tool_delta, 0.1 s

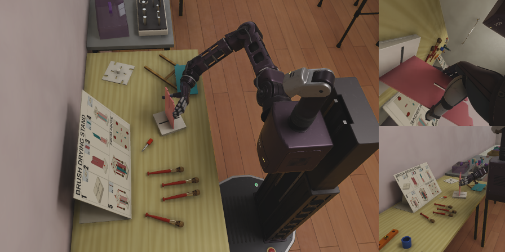R -21 1123 803, -85 24 -47, 48 -2 -88, 81, tips 10 -13 102, 17 92 103, 2 92 104, -11 91 101, -23 85 87. Base. Camera 1240, 4 84 53, 100 -5 0

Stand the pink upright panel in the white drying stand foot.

R497500499500500500497t504506503i500497501m501499500r501496501 B500500500
